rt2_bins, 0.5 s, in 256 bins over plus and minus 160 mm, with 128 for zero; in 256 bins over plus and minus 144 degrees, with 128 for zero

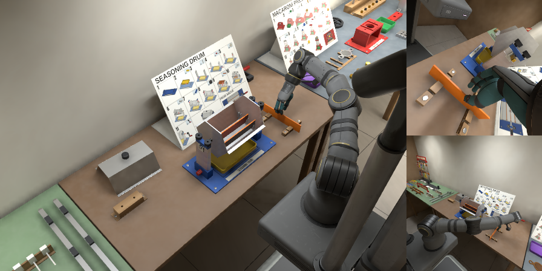R 440 -280 69, 0 -1 -100, -1 100 -1, 16, tips 13 25 104, 20 53 105, 5 54 105. Base. Camera -169 741 1116, 50 -48 -72, -70 -72 -1

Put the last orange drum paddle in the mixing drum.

0 127 128 109 128 128 128 198 128 128 128 128 129 128 128 128 128 128 128 128
